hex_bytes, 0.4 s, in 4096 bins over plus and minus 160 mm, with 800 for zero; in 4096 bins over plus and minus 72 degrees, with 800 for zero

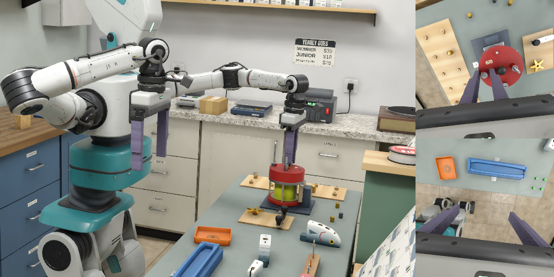R -120 383 1358, 0 100 0, -33 0 -94, 128. L 302 513 1879, 0 100 1, -43 0 -90, 26. Base. Camera 654, 1 23 97, 100 -5 0

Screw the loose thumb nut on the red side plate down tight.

8008008008008008000008057F78037F680754BCB4800800800
